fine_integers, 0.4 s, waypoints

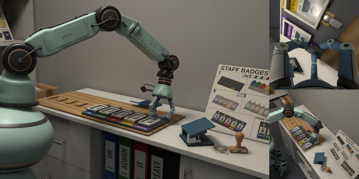R 436 -330 32, -36 -5 -93, 93 -9 -36, 34, tips 0 -25 133, 22 12 132, -21 12 133. Base. Camera -708 -1054 477, 78 58 -23, 60 -80 2
43560,-32992,3248,-21232,-19677,4487,3392,0,-2535,13272,2162,1238,13244,-2132,1229,13305,0,0,0

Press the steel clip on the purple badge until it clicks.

43576,-32992,4824,-21217,-19691,4493,3364,0,-2494,13306,2167,1291,13309,-2095,1218,13271,8,-7,0
